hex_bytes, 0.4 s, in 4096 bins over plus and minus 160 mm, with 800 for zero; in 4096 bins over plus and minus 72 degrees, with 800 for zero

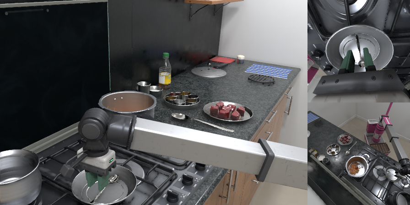R -146 536 709, 1 100 1, -90 0 43, 26. Camera 622, 1 38 93, 100 -3 0

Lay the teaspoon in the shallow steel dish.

7EF7FD43D7FF8037F949D
